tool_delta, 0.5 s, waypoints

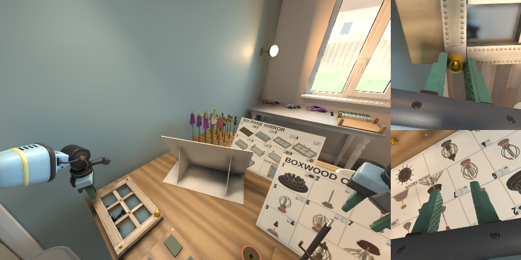R 384 313 195, 7 98 19, -57 -11 81, 39. L -452 514 417, 0 100 0, 55 0 -84, 24. Base. Head 26 26. Camera 568, 0 43 90, 100 0 0

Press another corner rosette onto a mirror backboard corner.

R500500500 L500500513500500500476 B500500500
